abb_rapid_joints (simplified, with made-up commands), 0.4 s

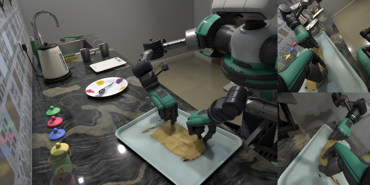R joints 87 43 -76 106 108 -70 -48, 439 -29 19, 0 2 -100, -27 96 1, 11, tips 15 28 124, 15 65 126, 6 44 74, -10 40 66, -21 39 59. L joints 59 67 -48 130 92 -64 -20, 397 119 16, 0 -2 -100, -26 96 -2, 0, tips 16 -38 122, 16 -59 123, 7 -43 67, -10 -40 60, -21 -39 55. Torso joints 180. Camera 771 584 521, -30 -83 -47, -91 40 -13
T_ROB_R: MoveAbsJ [87.2,43.0,-75.9,105.6,107.9,-69.9,-48.3], v10, fine, tool0;
T_ROB_R: g_MoveTo 11.2;
T_ROB_R: Set_thumb [14.9,28.3,124.4];
T_ROB_R: Set_index [15.2,65.1,125.7];
T_ROB_R: Set_middle [6.2,43.9,73.9];
T_ROB_R: Set_ring [-9.6,40.3,65.7];
T_ROB_R: Set_little [-21.0,39.3,59.4];
T_ROB_L: MoveAbsJ [58.9,67.1,-48.5,130.4,91.5,-64.3,-20.2], v10, fine, tool0;
T_ROB_L: g_MoveTo 0.0;
T_ROB_L: Set_thumb [15.9,-38.1,122.0];
T_ROB_L: Set_index [16.2,-59.0,123.3];
T_ROB_L: Set_middle [6.7,-43.3,67.4];
T_ROB_L: Set_ring [-9.6,-39.9,60.4];
T_ROB_L: Set_little [-21.2,-39.5,54.6];
Set_torso [180.1];

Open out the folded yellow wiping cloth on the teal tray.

T_ROB_R: MoveAbsJ [87.2,42.9,-75.9,105.4,107.9,-69.9,-48.4], v10, fine, tool0;
T_ROB_R: g_MoveTo 11.0;
T_ROB_R: Set_thumb [15.0,28.0,124.1];
T_ROB_R: Set_index [15.2,64.6,124.9];
T_ROB_R: Set_middle [6.2,44.0,73.5];
T_ROB_R: Set_ring [-9.6,40.4,65.7];
T_ROB_R: Set_little [-20.8,39.2,59.5];
T_ROB_L: MoveAbsJ [58.3,68.3,-48.1,130.5,92.2,-63.7,-21.1], v20, fine, tool0;
T_ROB_L: g_MoveTo 12.0;
T_ROB_L: Set_thumb [14.9,-26.2,124.1];
T_ROB_L: Set_index [15.2,-67.4,125.5];
T_ROB_L: Set_middle [5.7,-43.2,74.0];
T_ROB_L: Set_ring [-10.6,-41.0,64.9];
T_ROB_L: Set_little [-22.1,-40.5,58.1];
